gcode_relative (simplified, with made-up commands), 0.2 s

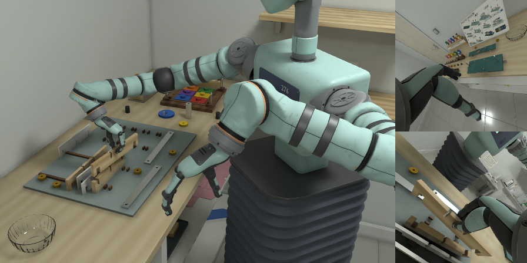R 471 -315 118, 0 0 -100, -63 78 0, 5, tips 13 31 105, 17 48 106, 4 48 106. L 484 317 361, 0 0 -100, -100 0 0, 81, tips 13 10 103, 18 -89 104, 3 -90 105. Base. Camera 738 865 828, -38 -79 -48, -91 42 2

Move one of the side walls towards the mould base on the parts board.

T1 G91 G1 X-9.6 Y-26.9 Z8.5 A0.0 B-0.1 C-8.0 S0.0
T2 G91 G1 X-0.4 Y-0.2 Z0.2
